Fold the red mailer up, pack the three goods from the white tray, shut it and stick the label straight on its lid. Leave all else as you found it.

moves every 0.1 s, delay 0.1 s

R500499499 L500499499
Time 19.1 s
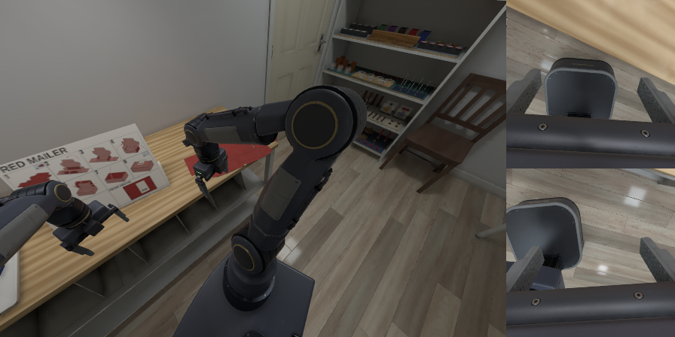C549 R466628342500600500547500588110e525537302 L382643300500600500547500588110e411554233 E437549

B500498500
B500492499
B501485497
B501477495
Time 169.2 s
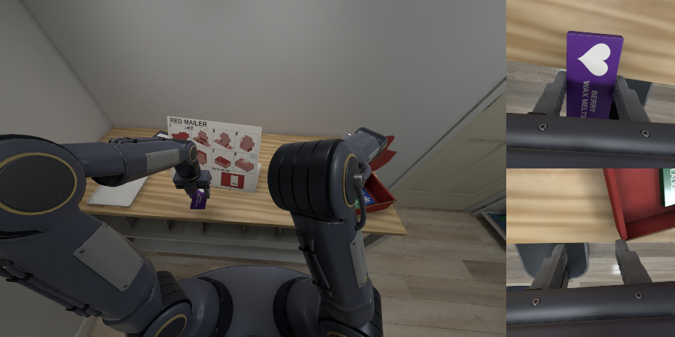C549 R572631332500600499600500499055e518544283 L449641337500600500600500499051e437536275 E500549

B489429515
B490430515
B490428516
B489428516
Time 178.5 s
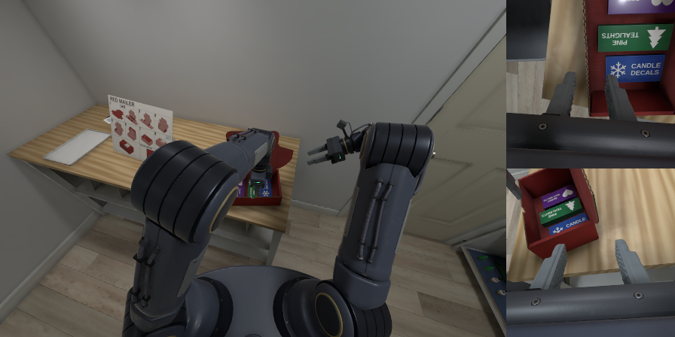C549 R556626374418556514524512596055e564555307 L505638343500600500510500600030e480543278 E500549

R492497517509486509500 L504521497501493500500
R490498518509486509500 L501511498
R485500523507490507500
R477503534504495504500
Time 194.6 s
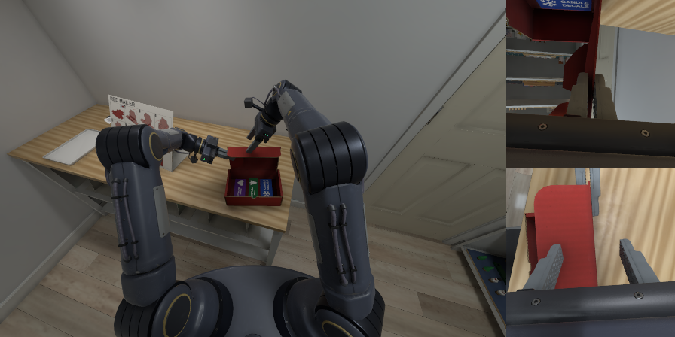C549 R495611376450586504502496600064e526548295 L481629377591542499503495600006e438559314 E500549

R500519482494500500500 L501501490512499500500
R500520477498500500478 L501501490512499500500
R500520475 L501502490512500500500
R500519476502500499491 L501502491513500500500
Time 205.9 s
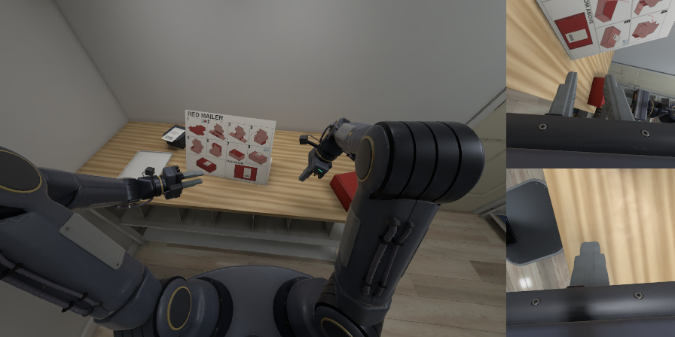C549 R546632350466594500525509597000e546539285 L451627350576538553531407521030e419541276 E500549

B506556490
B506551491
B505546492
B504542493
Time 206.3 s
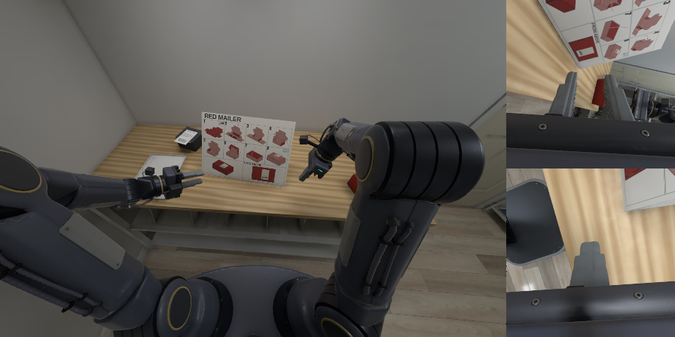C549 R546632350466594500525509597000e546539285 L451627350576538553531407522030e420541276 E500549

B503538493
B503532494
B503526496
B502520497
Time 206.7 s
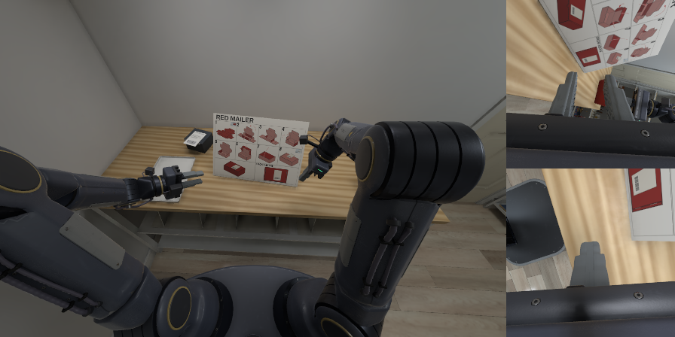C549 R546632350466594500525509597000e546539285 L451627350576537553531407521030e420541276 E500549

B501515497
B501509498
hold
hold
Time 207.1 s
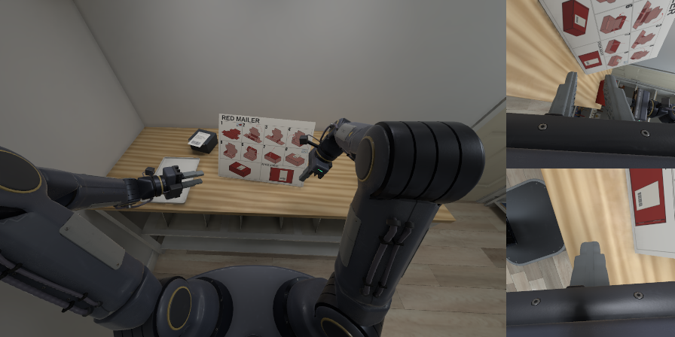C549 R546632350466594500525509597000e546539285 L451627350576537553531407521030e420541276 E500549

hold
hold
L497499502
L484500517498497500500
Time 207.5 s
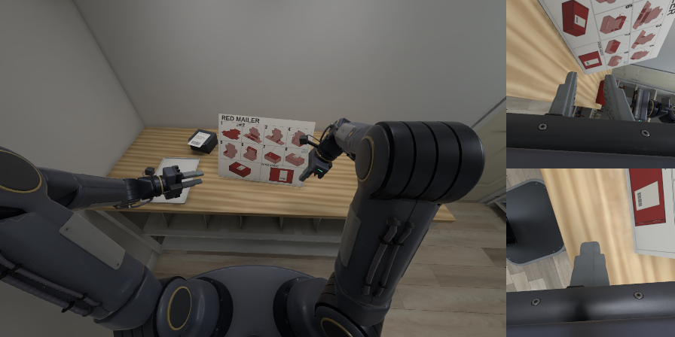C549 R546632350466594500525509597000e546539285 L451627350576538553531407521030e419541276 E500549

L470501533495495500500
L464501540494494500500
L462501540494494500500
L462501540494494500500
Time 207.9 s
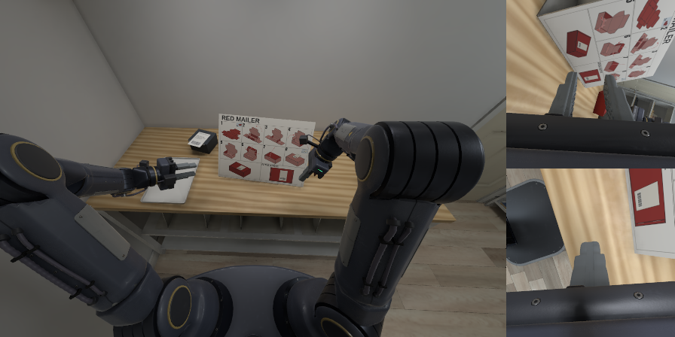C549 R546632350466594500525509597000e546539285 L440628363573541555529409529030e419544284 E500549

L462500541494493500500
L465501543494493500500
L469502545494493500500
L480504549494493500500e503524534
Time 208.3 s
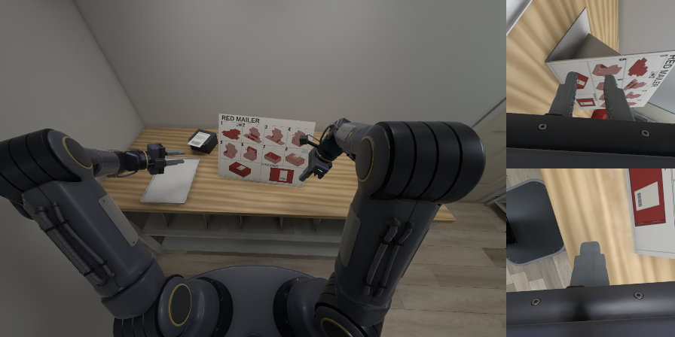C549 R546632350466594500525509597000e546539285 L424628381568546557526412540030e417551296 E500549

L492505552495493500500e508525534
L502506555495493501500
L508506550495494501500
L507503531497496500500
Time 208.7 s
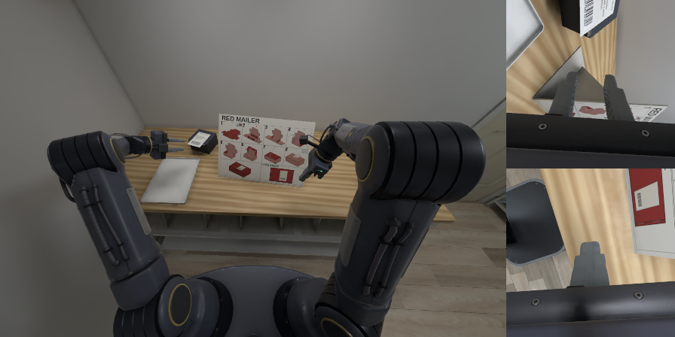C549 R546632350466594500525509597000e546539284 L419631403562552558522417550030e420562311 E500549

L503500510
hold
hold
L497510502506502497500
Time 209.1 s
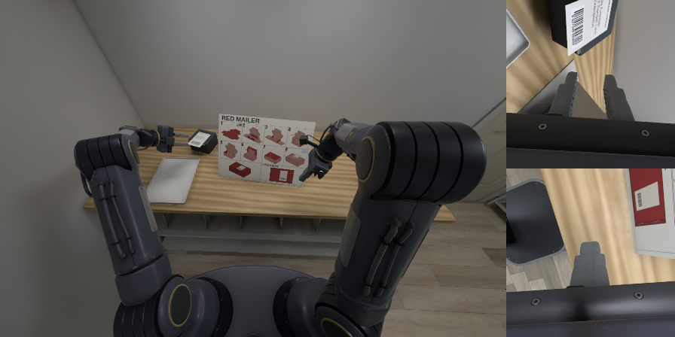C549 R546632350466594500525509597000e546539284 L421632411560554559521418554030e421567315 E500549

L493521504511505493500
L489527504512507491500
L491525504513507491500
L497525508513506492500
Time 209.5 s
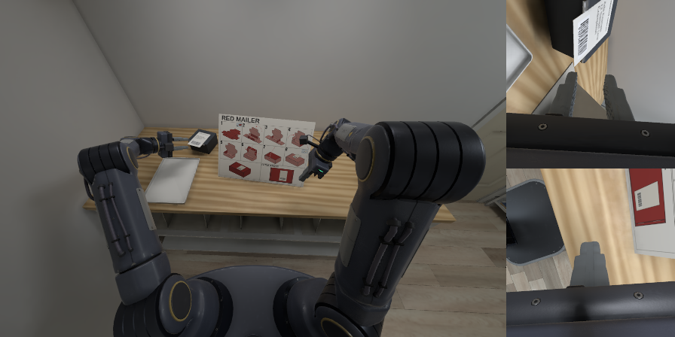C549 R546632350466594500525509597000e546539284 L418640413568541560517411542030e414577319 E500549

L503524513513504493500
L506515513508502496500
L506504509
L507498508
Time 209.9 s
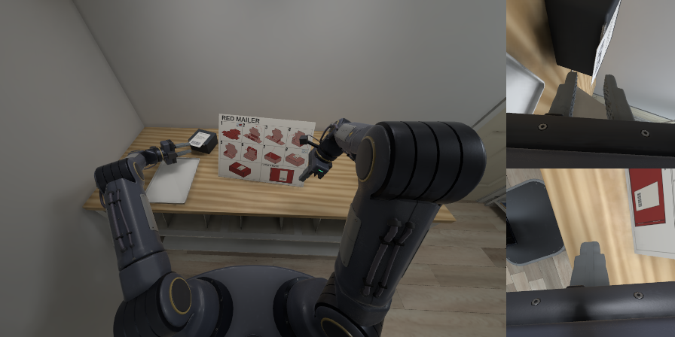C549 R546632350466594500525509597000e546539284 L418650418575524561510404526030e408595323 E500549

L507499508
L507500508
L506500507
L504499504
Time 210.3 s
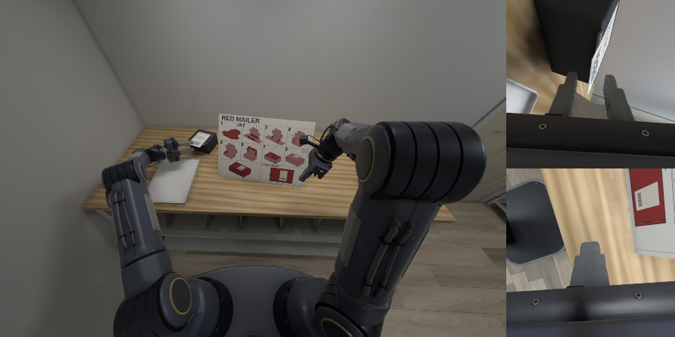C549 R546632350466594500525509597000e546539284 L421650422575524561510404526030e409598325 E500549

hold
hold
L501499499501500500470
hold
L500499499500500500500
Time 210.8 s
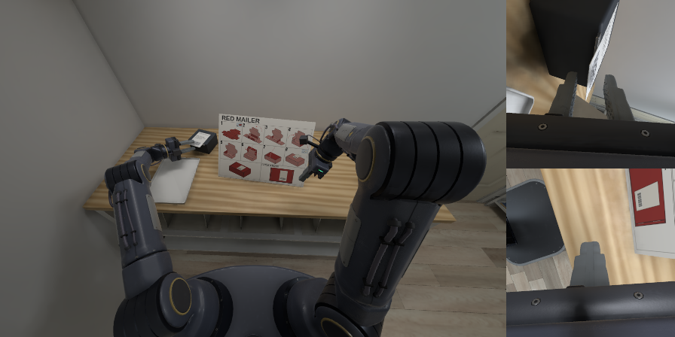C549 R546632350466594500525509597000e546539284 L422649423575524561510404525030e410599325 E500549

L500499499
hold
hold
hold
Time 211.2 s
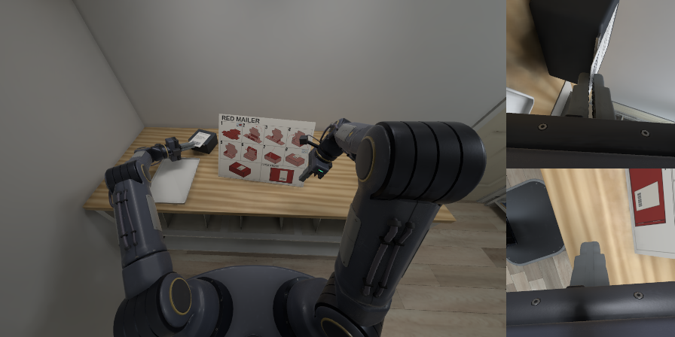C549 R546632350466594500525509597000e546539284 L422649423576523561509404525002e409599326 E500549

hold
L500504497
L498499492501500500500
L496492485503500499500e497487495
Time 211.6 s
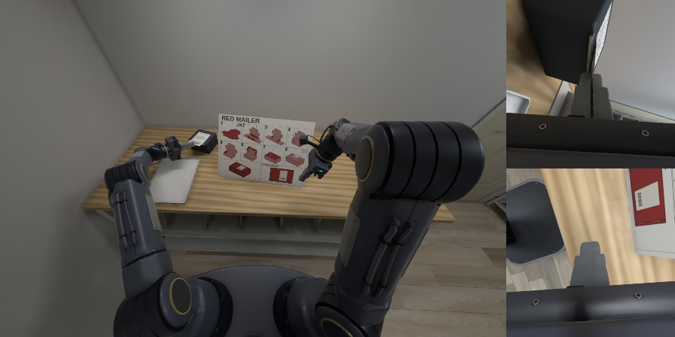C549 R546632350466594500525509597000e546539285 L422648424576522562509403524000e409599326 E500549

L494484481505500498500e496482492
L495478485506500498500
L496479488506500498500
L497479489506500497500
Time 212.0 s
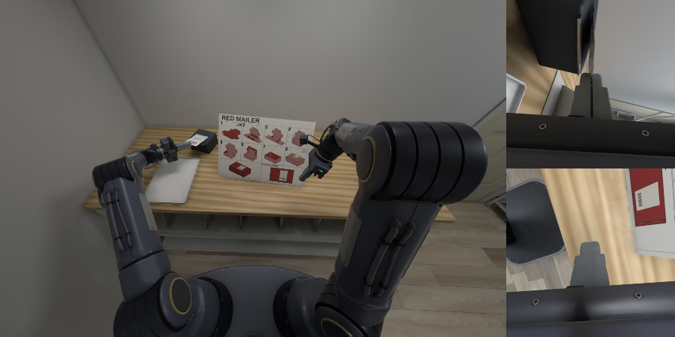C549 R546632350466594500525509597000e546539284 L420643418576516563507402517000e407592322 E500549

L497478489506501497500
L497480489506501498500
L499488492504500499500
hold
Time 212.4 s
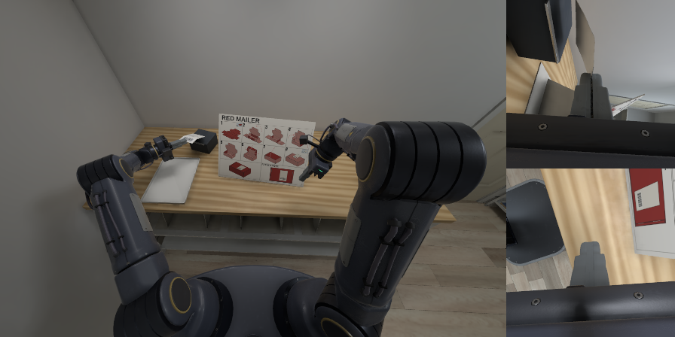C549 R546632350466594500525509597000e546539284 L418634413576507564503400508000e405586318 E500549

L501498499
hold
L500498496
L498495479499501500500
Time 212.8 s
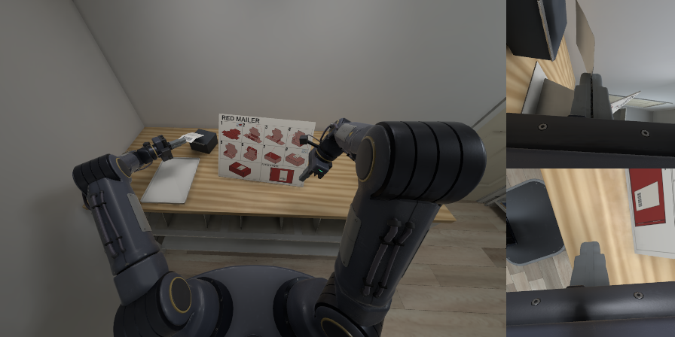C549 R546632350466594500525509597000e546539284 L418633413576506564503400507000e405585318 E500549

L496492461498501501500
L497490453498500501500e499466478
L500490452498500501500
L509492453497501501500
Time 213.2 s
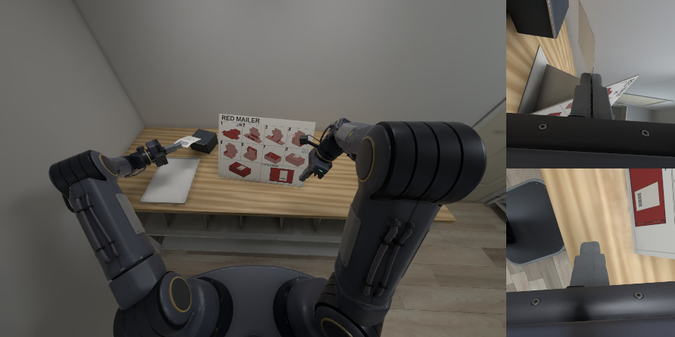C549 R546632350466594500525509597000e546539284 L416631399576508564503400509000e403575311 E500549

L518494455497502501500
L526496459498502501500
L532497461498501501500
L535498463497501501500
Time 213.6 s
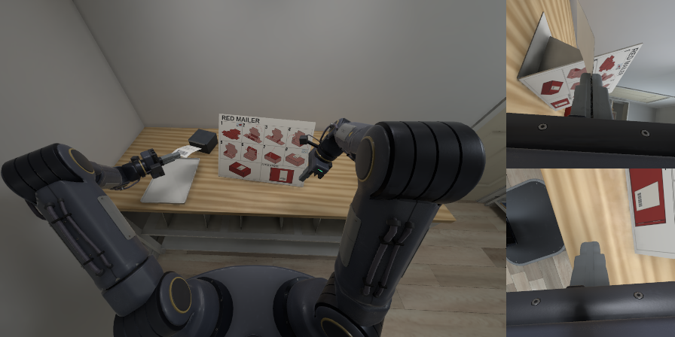C549 R546632350466594500525509597000e546539285 L422628381577511563505401512000e405562301 E500549

L534498464497501502500
L534498464497501502500
L534498464498501501500
L535498464498501501500
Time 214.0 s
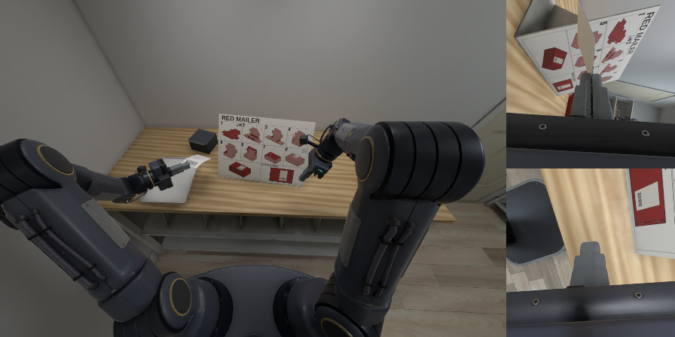C549 R546632350466594500525509597000e546539285 L437628365577516562507402516000e409552291 E500549

L532498467498501501500
L521499478
L507499492499501500500
hold
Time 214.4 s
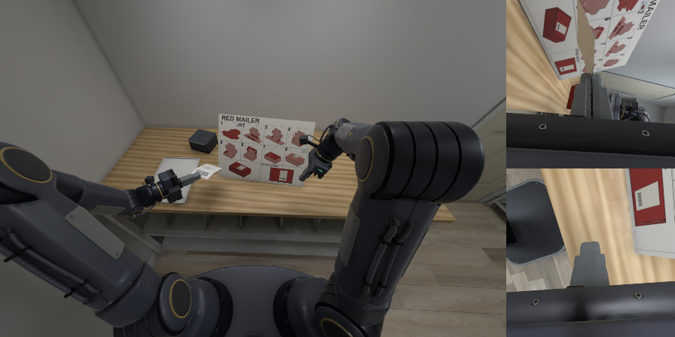C549 R546632350466594500525509597000e546539285 L449627352577518561508402518000e412546283 E500549

hold
hold
L500500499
B500499500
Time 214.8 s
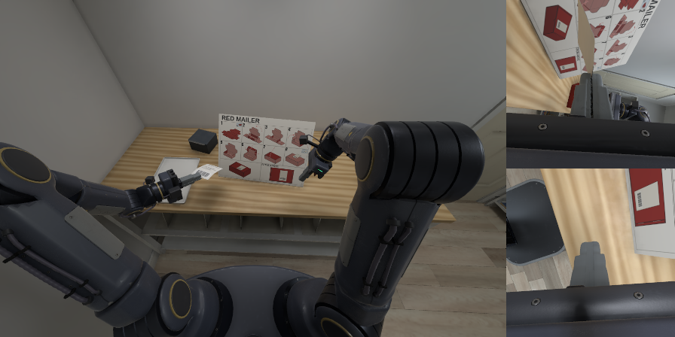C549 R546632350466594500525509597000e546539285 L449627352577518561508402519000e412546283 E500549

B499496501
B499490502
B498485502
B497480503
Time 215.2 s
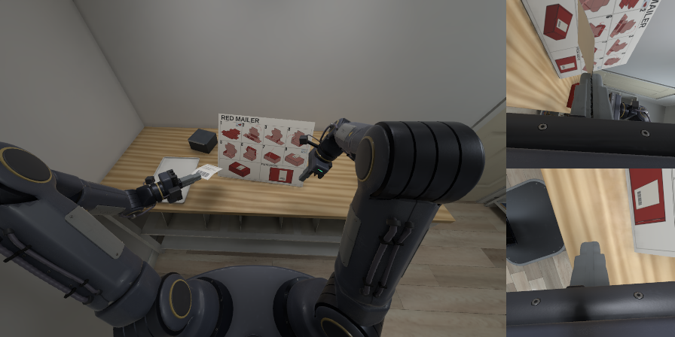C549 R546632350466594500525509597000e546539285 L449627352578518561508402519000e413546283 E500549

B496475504
B496470505
B495465505
B495461506
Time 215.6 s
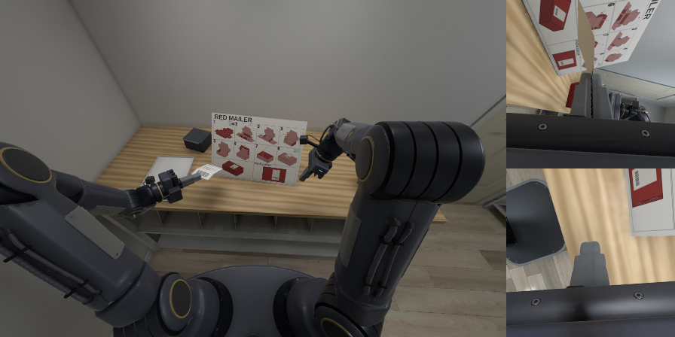C549 R546632350466594500525509597000e546539285 L449627352578518561508402519000e413546283 E500549

B494457507
B494453507
B493449508
B493446508
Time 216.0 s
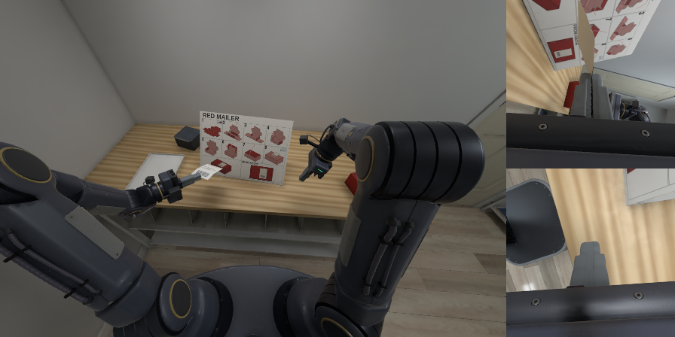C549 R546632350466594500525509597000e546539285 L449627352578518561508402519000e413546283 E500549

B492442509
B492439509
B491436510
B491434510
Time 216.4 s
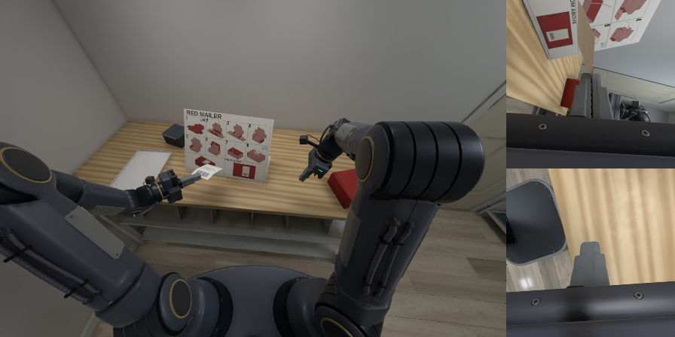C549 R546632350466594500525509597000e546539285 L449627352578518561508402519000e412546283 E500549

B491432511
B491428511
B490427511
B490427511
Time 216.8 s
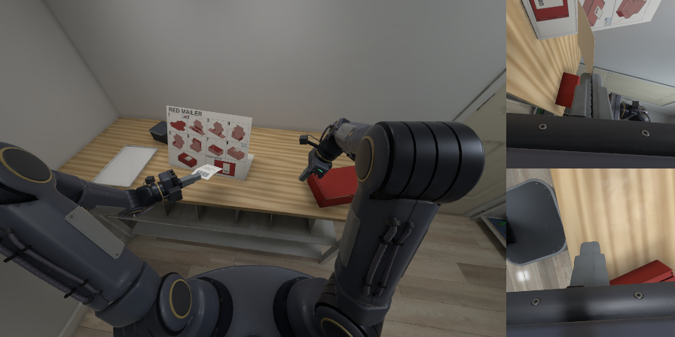C549 R546632350466594500525509597000e546539285 L449627352578518561508402519000e412546283 E500549

B490428511
B490425512
B490426512
B491427511
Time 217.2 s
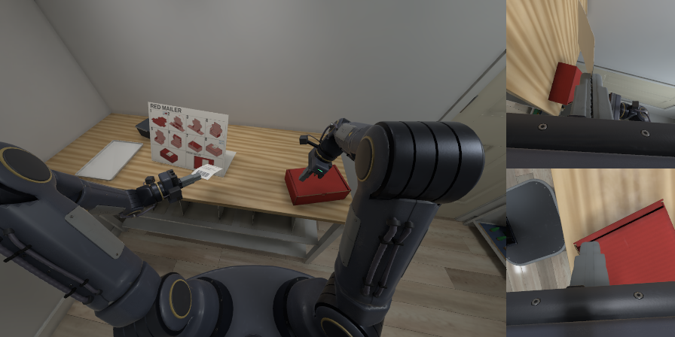C549 R546632350466594500525509597000e546539285 L449627352578518561508402519000e412546283 E500549

B491427511
B491428511
B490429511
B490431511
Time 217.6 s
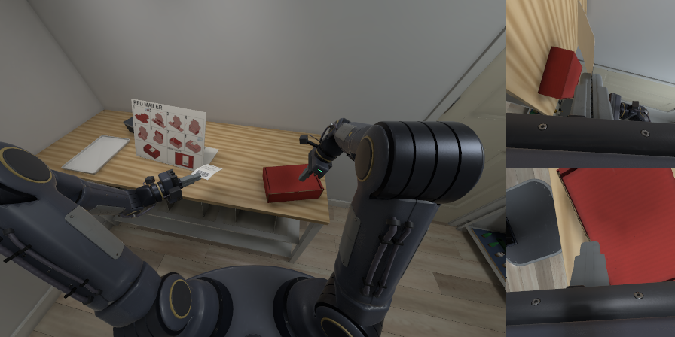C549 R546632350466594500525509597000e546539285 L449627352578518561508402519000e412546283 E500549

B491433511
L500499499 B492436510
B492438509
B492441509
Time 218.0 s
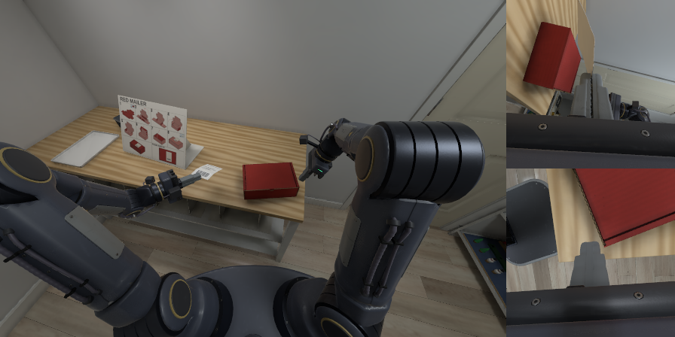C549 R546632350466594500525509597000e546539285 L449627352577518561508402519000e412546283 E500549

B492445509
B493449508
B494453507
B494457507
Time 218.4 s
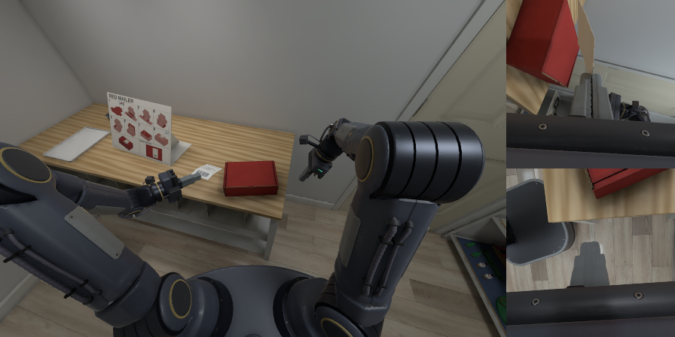C549 R546632350466594500525509597000e545539285 L449627352577518561508402519000e412546283 E500549

B495462506
B495466505
B496471504
B497476504
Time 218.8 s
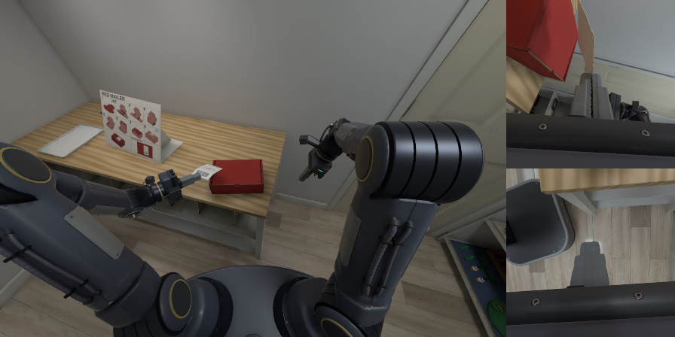C549 R546632350466594500525509597000e546539285 L449627352577518561508402519000e412546283 E500549

B498481503
B498486502
B498491501
hold
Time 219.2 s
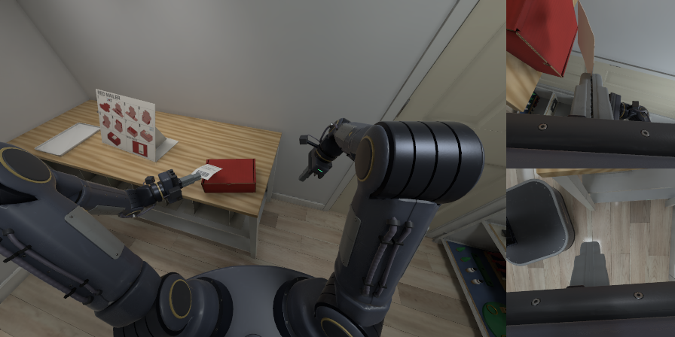C549 R546632350466594500525509597000e545539285 L449627352577518561508402519000e412546283 E500549

hold
hold
hold
hold
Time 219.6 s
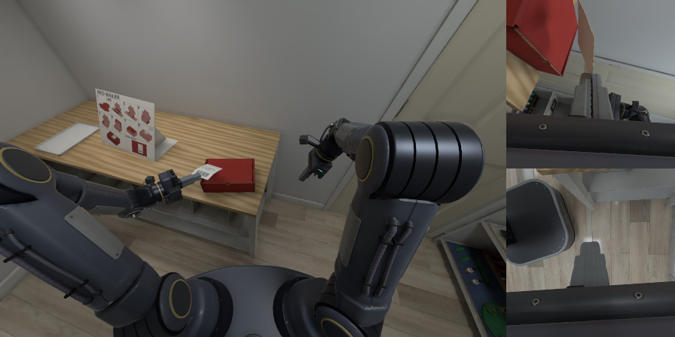C549 R546632350466594500525509597000e546539285 L449627352578518561508402519000e412546283 E500549

R483497510501497498500 L512502510502493499500
R465495521502494496500 L523504522504487499500
R457494525502493495500 L528507526505485499500
R458494525502494496500e467512513 L528507525505484499500
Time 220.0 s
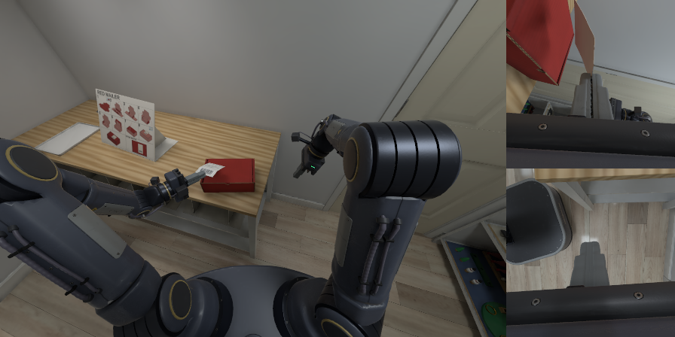C549 R539631355469595500521507598000e541540287 L454628357572515568505402517000e413547286 E500549

R458493524502494496500e463515514 L529508522504484499500
R458493525502493496500 L531510520504485499500
R459494524502493496500 L533516513504489500500
R457494525502493496500 L536520506504492501500
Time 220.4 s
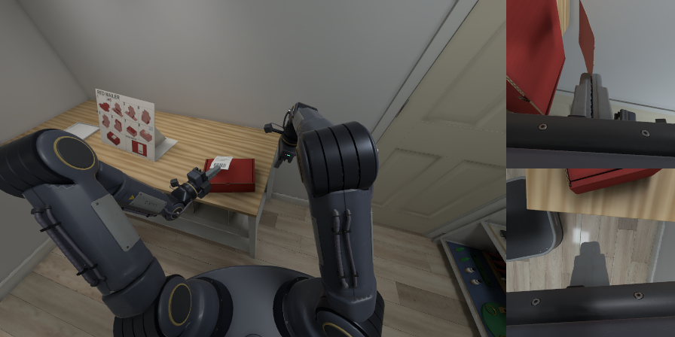C549 R521629366475597499511504599000e527546293 L466632367555509583500401511000e418552299 E500549

R457494525502493496500 L524514501
R462494522502494496500
R475496513
R492499503501499500500
